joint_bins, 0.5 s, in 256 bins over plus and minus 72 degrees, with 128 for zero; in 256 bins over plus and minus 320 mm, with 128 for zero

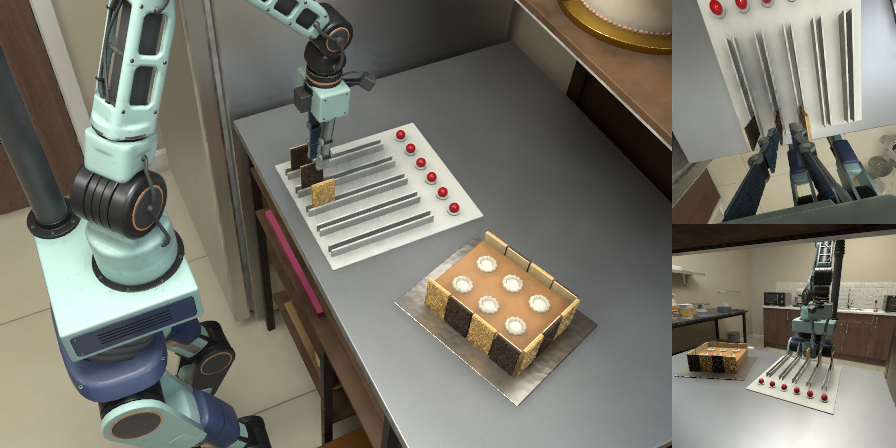R joints -38 22 -23 116 13 48 4, 411 132 114, -7 -1 -100, 6 -100 1, 22. Torso joints 386. Base. Camera 6 -821 1140, 27 58 -77, 91 -42 1

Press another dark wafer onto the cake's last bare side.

125 129 127 129 130 127 133 41 128 128 128 128
